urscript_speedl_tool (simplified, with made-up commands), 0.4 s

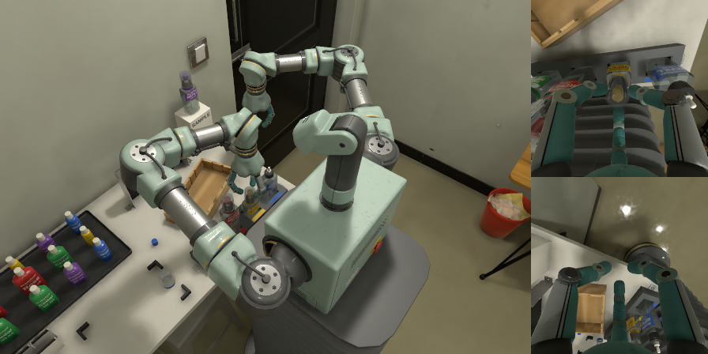R -44 927 1012, 0 100 0, 71 0 -70, 28, tips 0 -22 147, 19 11 146, -19 11 147. L -63 921 727, 2 100 -8, 30 7 95, 37, tips 0 22 144, 24 -14 145, -24 -15 146. Base. Camera 1958, -1 77 64, 100 2 0

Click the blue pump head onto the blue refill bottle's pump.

right: speedl(in_tool([0.000, 0.001, 0.000, 0.00, 0.00, 0.00]), a=5)
right: rq_move(205)
right: set_thumb([0.000, 0.000, 0.000])
right: set_index([0.000, 0.000, 0.000])
right: set_middle([0.000, 0.000, 0.000])
left: speedl(in_tool([0.093, -0.020, -0.075, -0.02, 0.00, 0.02]), a=5)
left: rq_move(172)
left: set_thumb([0.000, 0.010, 0.004])
left: set_index([0.001, -0.003, -0.001])
left: set_middle([-0.001, 0.004, 0.001])
set_base([0.000, 0.000, 0.000])
